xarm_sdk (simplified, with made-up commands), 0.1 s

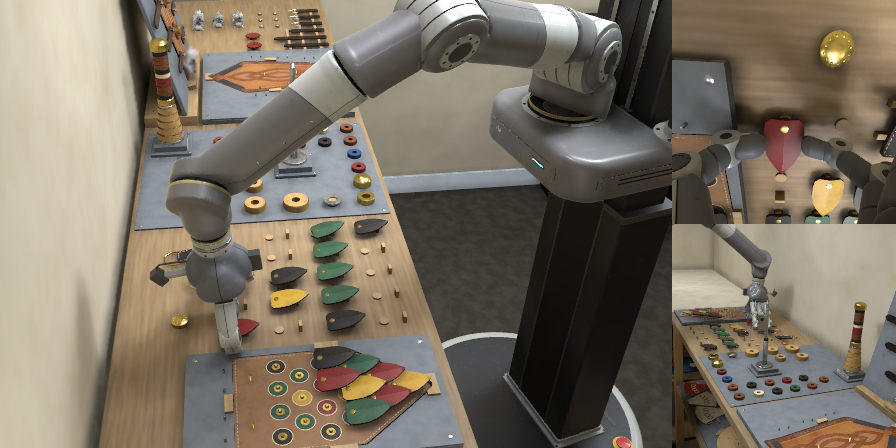R 696 80 16, -11 0 -99, -22 -98 3, 34, tips 0 -30 158, 30 120 161, 0 27 160, -30 118 163. Base. Camera 864 953 861, -30 -75 -59, -93 36 2
arm.set_servo_cartesian([695.6, 80.4, 16.2, 178.5, 5.9, -12.8])
arm.set_gripper_position(190)
arm.move_thumb(0.0, -30.1, 157.8)
arm.move_index(30.3, 119.7, 161.1)
arm.move_middle(0.0, 27.2, 159.6)
arm.move_ring(-30.3, 117.6, 163.1)
base.move(0.0, 0.0, 0.0)

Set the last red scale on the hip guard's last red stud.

arm.set_servo_cartesian([695.8, 80.6, 18.7, 178.5, 5.9, -12.8])
arm.set_gripper_position(168)
arm.move_thumb(0.0, -28.3, 157.2)
arm.move_index(30.3, 115.8, 164.1)
arm.move_middle(0.0, 25.3, 159.6)
arm.move_ring(-30.3, 119.9, 160.4)
